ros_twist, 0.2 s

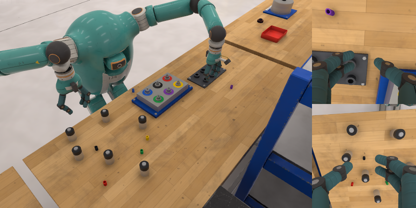R 379 -367 1070, -1 0 -100, -3 100 0, 40, tips 0 -29 146, 12 28 146, -12 28 146. L 552 279 950, 0 3 -100, 3 -100 -3, 34, tips 0 27 145, 12 -25 147, -12 -25 147. Base. Camera 1052 -603 1700, -52 50 -70, 71 71 -2

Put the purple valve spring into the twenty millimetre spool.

right_twist: {linear: {x: 0.000, y: 0.000, z: 0.000}, angular: {x: 0.00, y: 0.00, z: 0.00}}
right_gripper: {position: 0.040}
right_thumb: {thumb_x: 0.000, thumb_y: 0.000, thumb_z: 0.000}
right_index: {index_x: 0.000, index_y: 0.000, index_z: 0.000}
right_middle: {middle_x: 0.000, middle_y: 0.000, middle_z: 0.000}
left_twist: {linear: {x: 0.146, y: 0.167, z: -0.030}, angular: {x: -0.06, y: 0.05, z: 0.01}}
left_gripper: {position: 0.034}
left_thumb: {thumb_x: 0.000, thumb_y: 0.000, thumb_z: 0.000}
left_index: {index_x: 0.000, index_y: 0.000, index_z: 0.000}
left_middle: {middle_x: 0.000, middle_y: 0.000, middle_z: 0.000}
cmd_vel: {linear: {x: 0.000, y: 0.000}, angular: {z: 0.00}}
